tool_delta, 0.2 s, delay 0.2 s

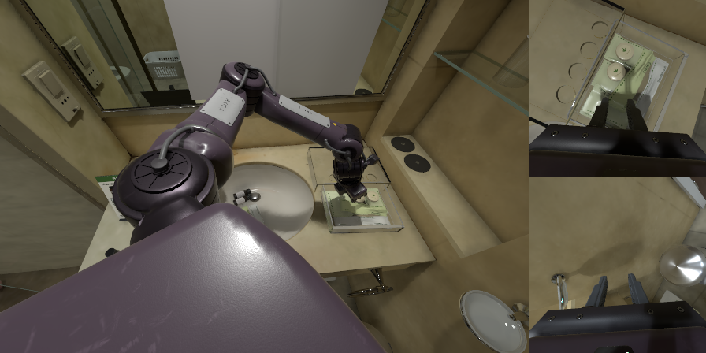R 344 610 -157, 80 58 18, -49 79 -36, 36. L 304 601 385, 37 92 14, 37 -1 -93, 31. Base. Head 57 52. Camera 1497, 0 79 61, 100 0 0

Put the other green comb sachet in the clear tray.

R500500500 L429459479513496468500 B500500500
